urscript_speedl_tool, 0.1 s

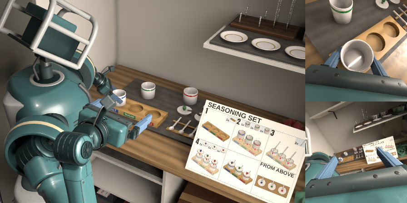R -45 519 753, 45 15 88, 88 11 -46, 110. L -130 1019 1593, 67 73 13, 20 -1 -98, 74. Base. Camera 1089, 2 55 84, 100 -4 0

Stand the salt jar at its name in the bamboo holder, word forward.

speedl(in_tool([0.000, 0.000, 0.000, 0.00, 0.00, 0.00]), a=5) # right
rq_move(0) # right
speedl(in_tool([-0.012, -0.001, 0.014, 0.00, 0.00, 0.00]), a=5) # left
rq_move(107) # left
set_base([0.000, 0.000, 0.00])
